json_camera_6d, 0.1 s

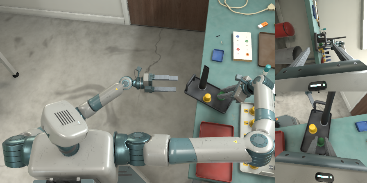R 434 12 1438, -42 16 90, 53 -76 38, 30. L 197 -39 1483, 100 3 -7, -4 -49 -87, 103. Camera 2213, -8 -49 -87
{"right": {"position": [0.434, 0.012, 1.438], "rotation": [-0.737, -0.635, -0.232, 0.532, -0.757, 0.381], "gripper": 0.030}, "left": {"position": [0.197, -0.039, 1.483], "rotation": [0.058, -0.870, 0.489, -0.044, -0.491, -0.870], "gripper": 0.103}}

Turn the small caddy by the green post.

{"right": {"position": [0.434, 0.012, 1.439], "rotation": [-0.737, -0.635, -0.232, 0.532, -0.756, 0.382], "gripper": 0.020}, "left": {"position": [0.200, -0.039, 1.483], "rotation": [0.058, -0.870, 0.489, -0.044, -0.492, -0.870], "gripper": 0.103}}
